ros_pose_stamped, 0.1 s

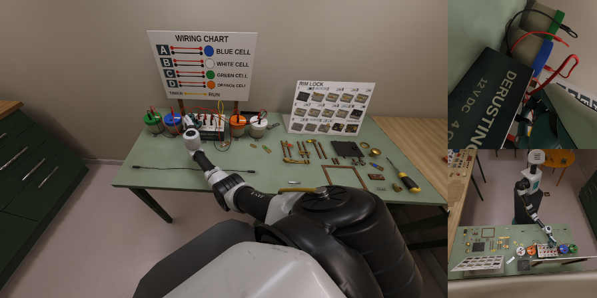R 707 -269 105, 49 -83 -26, 87 50 2, 0, tips 16 36 105, 19 55 108, 7 45 63, -10 43 56, -22 42 51. Base. Head -32 50. Camera 58 -42 658, 54 -34 -77, -52 -85 0
pose: {position: {x: 0.7073, y: -0.2689, z: 0.1052}, orientation: {x: 0.402, y: 0.686, z: -0.297, w: 0.529}}
gripper: {position: 0.0000}
thumb: {thumb_x: 0.0158, thumb_y: 0.0357, thumb_z: 0.1052}
index: {index_x: 0.0187, index_y: 0.0554, index_z: 0.1079}
middle: {middle_x: 0.0066, middle_y: 0.0451, middle_z: 0.0630}
ring: {ring_x: -0.0101, ring_y: 0.0433, ring_z: 0.0558}
little: {little_x: -0.0219, little_y: 0.0416, little_z: 0.0509}
base: {forward: 0.0000, left: 0.0000, turn_left: 0.000}
head: {pan: -0.551, tilt: 0.871}

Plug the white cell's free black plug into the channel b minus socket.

pose: {position: {x: 0.7034, y: -0.2690, z: 0.0901}, orientation: {x: 0.400, y: 0.690, z: -0.299, w: 0.523}}
thumb: {thumb_x: 0.0201, thumb_y: 0.0537, thumb_z: 0.0942}
index: {index_x: 0.0228, index_y: 0.0378, index_z: 0.0944}
middle: {middle_x: 0.0066, middle_y: 0.0444, middle_z: 0.0628}
ring: {ring_x: -0.0102, ring_y: 0.0435, ring_z: 0.0555}
little: {little_x: -0.0214, little_y: 0.0410, little_z: 0.0510}
head: {pan: -0.554, tilt: 0.871}
